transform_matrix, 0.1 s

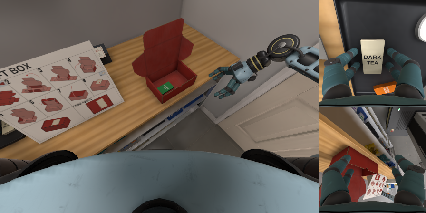R 431 -268 959, 0 57 -82, -100 0 0, 96, tips 19 -56 131, 19 56 131, -19 56 131, -19 -56 131. L 280 742 858, 0 0 -100, -57 82 0, 63, tips 18 39 131, 19 -40 131, -19 -39 131, -19 40 131. Base. Head 0 63. Camera 116 0 1359, 46 0 -89, -1 -100 0
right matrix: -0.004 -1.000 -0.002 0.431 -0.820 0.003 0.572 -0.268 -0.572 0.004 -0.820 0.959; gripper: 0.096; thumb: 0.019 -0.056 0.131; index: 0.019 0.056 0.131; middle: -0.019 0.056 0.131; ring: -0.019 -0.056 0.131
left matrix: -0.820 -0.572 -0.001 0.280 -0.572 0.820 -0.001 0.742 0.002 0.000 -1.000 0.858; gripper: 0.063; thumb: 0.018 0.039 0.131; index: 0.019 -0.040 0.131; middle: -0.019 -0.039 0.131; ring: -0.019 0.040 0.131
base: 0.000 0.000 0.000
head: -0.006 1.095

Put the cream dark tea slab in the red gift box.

right matrix: -0.004 -1.000 -0.001 0.431 -0.820 0.003 0.572 -0.268 -0.572 0.004 -0.820 0.959; middle: -0.019 0.055 0.131
left matrix: -0.821 -0.571 -0.002 0.280 -0.571 0.821 0.000 0.742 0.002 0.001 -1.000 0.858; gripper: 0.040; thumb: 0.018 0.027 0.131; index: 0.019 -0.028 0.131; middle: -0.019 -0.027 0.131; ring: -0.019 0.028 0.131
head: -0.005 1.093
